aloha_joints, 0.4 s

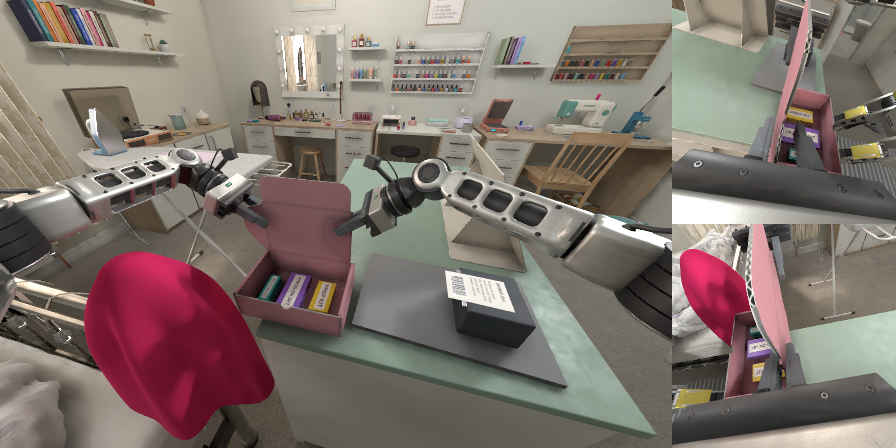R joints 84 12 -82 67 118 -55 -49, 515 125 171, -5 79 -62, 100 6 0, 7. L joints 81 62 -82 66 144 -83 -88, 505 300 173, 5 -85 -53, -100 -5 0, 28. Torso joints 362. Base. Head 16 34. Camera 125 24 454, 80 23 -56, 27 -96 0
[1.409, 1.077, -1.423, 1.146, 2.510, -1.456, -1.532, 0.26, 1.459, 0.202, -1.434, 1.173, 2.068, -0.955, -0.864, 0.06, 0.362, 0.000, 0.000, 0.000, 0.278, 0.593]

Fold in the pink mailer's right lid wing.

[1.414, 1.122, -1.412, 1.117, 2.480, -1.482, -1.522, 0.23, 1.453, 0.203, -1.439, 1.175, 2.061, -0.943, -0.858, 0.00, 0.362, 0.000, 0.000, 0.000, 0.277, 0.593]
